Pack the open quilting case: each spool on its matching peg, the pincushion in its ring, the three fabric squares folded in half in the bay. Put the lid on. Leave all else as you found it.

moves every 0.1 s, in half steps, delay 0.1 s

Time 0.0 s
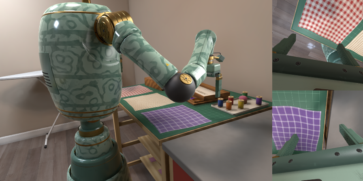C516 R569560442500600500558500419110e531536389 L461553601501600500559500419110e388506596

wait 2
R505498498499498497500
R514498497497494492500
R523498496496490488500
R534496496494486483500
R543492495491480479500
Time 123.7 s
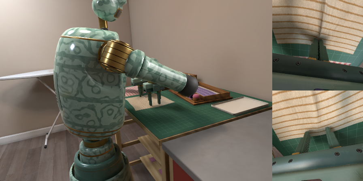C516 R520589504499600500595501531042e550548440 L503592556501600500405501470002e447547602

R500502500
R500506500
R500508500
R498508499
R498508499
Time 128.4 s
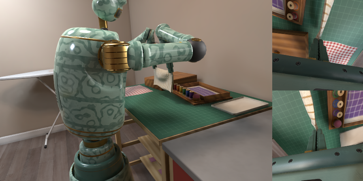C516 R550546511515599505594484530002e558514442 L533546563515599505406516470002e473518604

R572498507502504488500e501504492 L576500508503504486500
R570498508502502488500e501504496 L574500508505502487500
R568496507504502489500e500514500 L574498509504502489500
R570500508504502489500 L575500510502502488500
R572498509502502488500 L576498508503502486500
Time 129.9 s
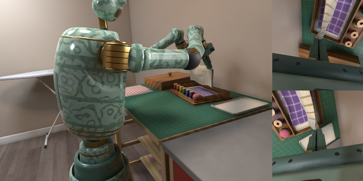C516 R606547517542590510588457521002e554523451 L592547570542590510412543479002e504529574

R545522511502500490500 L548526510504500491500
R537524510503500493500 L538528508503500493500
R531524508503500493500 L529524507503500493500
R522520509 L523520507
R517514507501498496500 L519518505500500496500
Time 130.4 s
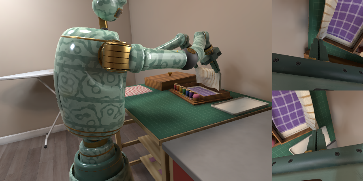C516 R616554519547588511585452520002e553522454 L602553572547588512415548480002e507529569

R513508505501500496500 L514512503500500496500
R507506503 L508508501
R504502501501500498500
R500500500
hold
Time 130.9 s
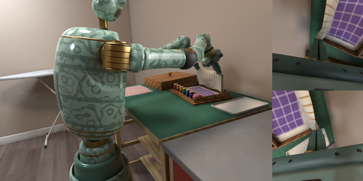C516 R619555520548587511584450520002e552522455 L604555573548587511416550480002e508529568

hold
hold
hold
hold
hold
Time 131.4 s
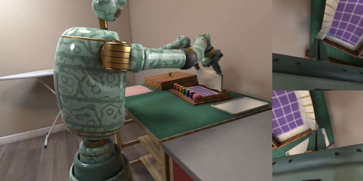C516 R618556520548587511584450520002e552522455 L604555573548587511416550480002e508529568

L500498500501500498500
hold
hold
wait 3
R498504499 L498504499
R496508499 L496508499
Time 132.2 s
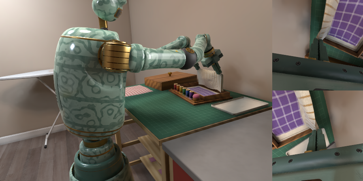C516 R618556520548587511584450520002e552523455 L604556573549586512416550480002e507529569

R494514498 L494514498499500502500
R494516498501500503500 L494518498
R492522499 L491522496499500502500
R488524498499500502500 L486524497501500503500
R483526495499500502500 L483524495500500504500
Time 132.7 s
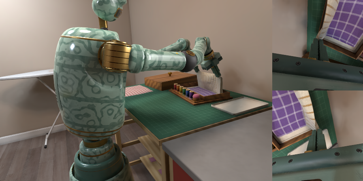C516 R617561520547588512585452520002e552526454 L602561572547587511415549480002e506533569

R479524494499500504500 L481524495499500504500
R476524495498500506500 L479522494498500506500
R476522495497500507500 L476524495498500506500
R477522493499500508500 L476522495498500506500
R477522493499500508500 L479524494499500508500
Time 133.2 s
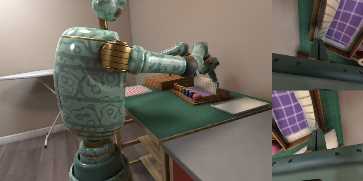C516 R611568518542590510588457521002e552531451 L597568571543590510413544479002e503538571

R477524493500500506500 L479522494499500508500
R476524495500500506500 L477522493497500507500
R476522495497500507500 L476524495497500507500
R476522495497500507500 L476524495499500508500
R476524495497500507500 L476522495499500508500
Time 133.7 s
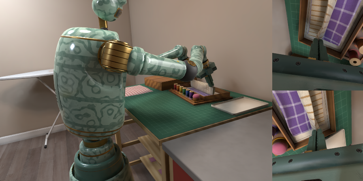C516 R605574517536593509590463522002e551536450 L591574570536593509410537478002e501541572

R475524492499500508500 L477522493497500507500
R474522494499500508500 L479522494498500506500
R477522493499500508500 L479522494500502506500
R476522495497500507500 L476522495499502508500
R477524493497500507500 L478522496499500508500
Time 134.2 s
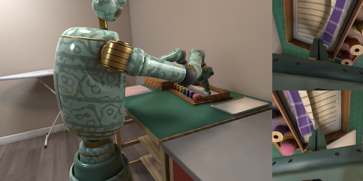C516 R599581515530595507593469522002e550540448 L586580568530595507408531478002e498545573

R478520496498500506500 L481520495497500507500
R481518495500500506500 L483518495497500507500
R483514495500500506500 L484514496498500506500
R486512497498500506500 L488512498500500506500
R490508498499500504500 L491508496
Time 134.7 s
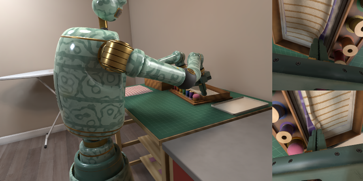C516 R594585514525597506594475523002e549543447 L582585568525597506406525478002e497547573

R493506497499500504500 L494506498
L496502499499500502500
R498500499
hold
hold
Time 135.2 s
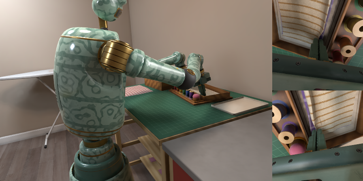C516 R594586514523597505594476523002e549543447 L581586567523597506406524478002e497547573

R496498499 L498500499
R494500500
hold
R496500499
hold
hold
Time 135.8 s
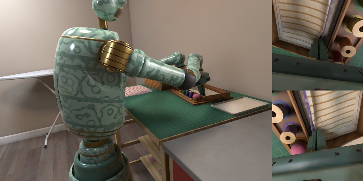C516 R593586514523597505594476523002e549544447 L581586567523597506406524478002e497547573

hold
R500498500500500500512 L498500499500500500512
hold
hold
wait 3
R498494499 L498492499
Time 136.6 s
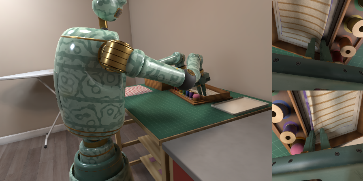C516 R593586514523597505594476523014e549544447 L581586567523597506406524478014e497547573

R498486499 L498486499
R498478499499500502500 L498478499499500502500
R498472499500500504500 L498472499
R496466499e511480500 L496464499499500504500
R491460496499500504507 L490460498500500506507
